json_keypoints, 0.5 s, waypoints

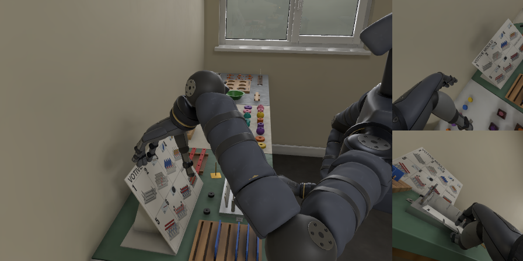R 406 -157 26, 73 12 -67, 66 11 74, 8, tips 15 30 124, 15 64 125, 6 43 74, -10 40 66, -22 39 59. L 450 399 426, 0 0 -100, -100 0 0, 96, tips 15 12 123, 21 -106 124, 4 -106 125, -13 -107 122, -28 -104 102. Base. Camera 42 937 813, 48 -78 -41, -85 -52 -1
{"right": {"points": [318.1, -171.6, 106.8, 396.6, -158.4, 15.9, 415.4, -155.1, 37.0], "thumb": [15.2, 30.2, 124.2], "index": [15.3, 63.9, 125.2], "middle": [6.4, 43.4, 74.0], "ring": [-10.0, 40.0, 65.6], "little": [-21.6, 38.9, 59.2]}, "left": {"points": [449.8, 399.4, 546.3, 391.7, 399.4, 426.4, 507.7, 399.3, 426.3], "thumb": [15.1, 12.0, 123.1], "index": [21.1, -105.7, 124.2], "middle": [4.0, -106.2, 125.3], "ring": [-12.5, -106.9, 121.5], "little": [-28.1, -104.4, 102.2]}, "base": [0.0, 0.0, 0.000]}

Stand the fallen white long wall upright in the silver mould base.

{"right": {"points": [328.9, -170.9, 104.9, 408.6, -157.5, 15.4, 424.9, -154.7, 33.7], "thumb": [15.2, 32.4, 123.3], "index": [15.3, 61.7, 124.2], "middle": [6.3, 43.5, 71.2], "ring": [-10.0, 41.0, 63.5], "little": [-21.4, 39.5, 57.6]}, "left": {"points": [449.7, 399.5, 546.3, 391.6, 399.5, 426.3, 507.6, 399.5, 426.2]}}
